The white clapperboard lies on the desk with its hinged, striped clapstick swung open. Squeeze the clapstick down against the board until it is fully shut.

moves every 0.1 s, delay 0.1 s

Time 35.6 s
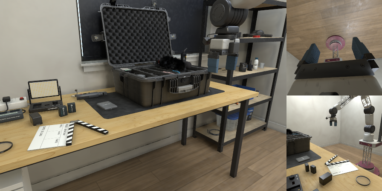C517 R574533431500600500584500554094e628401310

hold
R496500500
R490501501
R481502503
R472504504
R460505505
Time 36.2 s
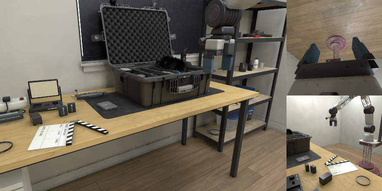C517 R566534432500600500585500553094e625402312

R451507506
R445508507
R444510507500499500500
R443509507
R443510506
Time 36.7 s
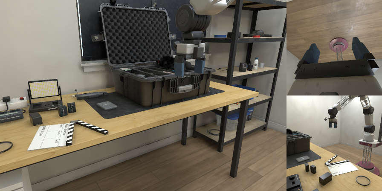C517 R536538436501600500584499554094e610410321

R444511507
R444512507
R444512507
R445513507
R445513507500499501500
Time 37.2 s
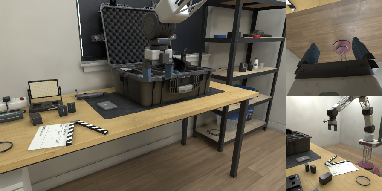C517 R509544440501600500584499554094e593421330

R445514507
R445515507
R445517506
R446518506
R446519507
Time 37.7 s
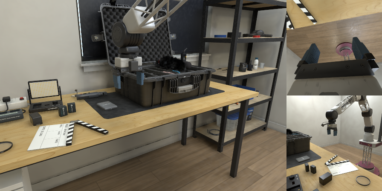C517 R477553444500600500584500555094e575436338

R447520507
R447522507
R448524506500499500500
R449525506
R450527506
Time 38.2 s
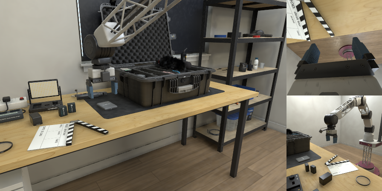C517 R452563447501600499583500556094e557457346

R452530507
R456532506
R462530504501499501500
R471528504
R478524503
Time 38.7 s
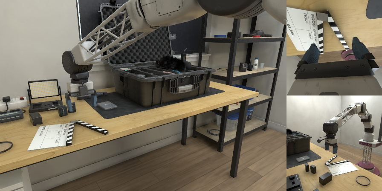C517 R431579450500600500583500556094e542480351

R484518502
R489512501
R494508501
hold
R499501501
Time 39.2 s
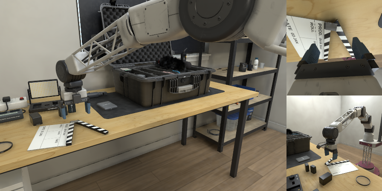C517 R426585450500600500583500556094e538488352

hold
hold
hold
R499507502
R498516505
R498524504
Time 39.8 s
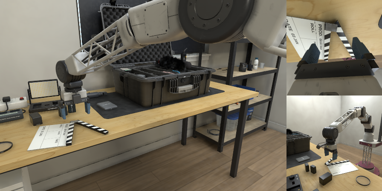C517 R426587451500600500583500556094e538490353

R499525502499501500494
R499520501
R500514501500500500500
R500508500
R500504499500501500494
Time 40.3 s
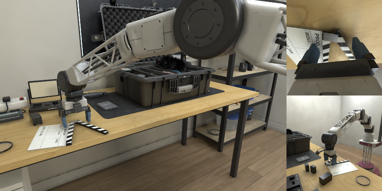C517 R425597452500600500583500556088e536496355

R499501498500505500500
R498500497500509500494
R498500496500511500500
R498500496500511500494
R497500496500511500500
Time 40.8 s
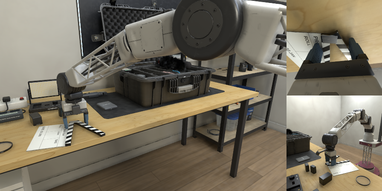C517 R424598451500600500590500543071e536496354

R497500497500511500494
R497500497500511500500
R497500498500511500494
R497500499500507500500
R499500500500502500494
